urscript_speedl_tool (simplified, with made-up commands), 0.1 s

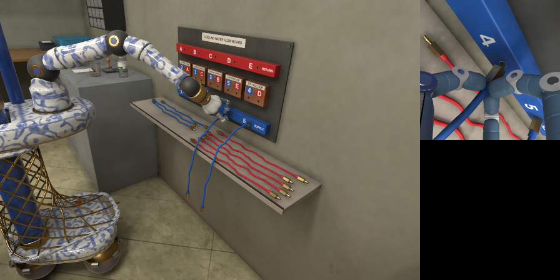R 91 430 1083, 63 64 44, 76 -38 -52, 7, tips 0 -14 134, 6 4 127, -10 8 134. Base. Camera 1314, 2 46 89, 100 -4 0

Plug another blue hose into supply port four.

speedl(in_tool([0.003, 0.003, -0.002, -0.03, 0.02, -0.01]), a=5)
rq_move(254)
set_thumb([0.000, 0.000, 0.000])
set_index([0.000, 0.000, 0.000])
set_middle([0.000, 0.000, 0.000])
set_base([0.000, 0.000, 0.00])
